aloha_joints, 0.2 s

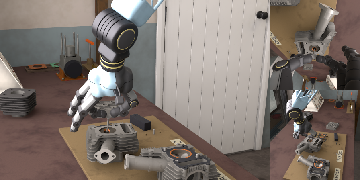R joints -24 43 -5 98 -31 45 28, 742 132 140, 12 -40 -91, 96 28 0, 9, tips 0 -20 158, 30 94 176, 0 12 160, -30 95 176. Torso joints 549. Camera 621 1205 540, 4 -96 -29, -100 -4 1
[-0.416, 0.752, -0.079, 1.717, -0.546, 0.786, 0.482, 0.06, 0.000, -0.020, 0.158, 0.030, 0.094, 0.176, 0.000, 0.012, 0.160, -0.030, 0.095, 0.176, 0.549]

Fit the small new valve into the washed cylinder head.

[-0.414, 0.758, -0.083, 1.719, -0.550, 0.777, 0.484, 0.00, 0.000, -0.015, 0.155, 0.030, 0.094, 0.176, 0.000, 0.004, 0.156, -0.030, 0.095, 0.177, 0.549]
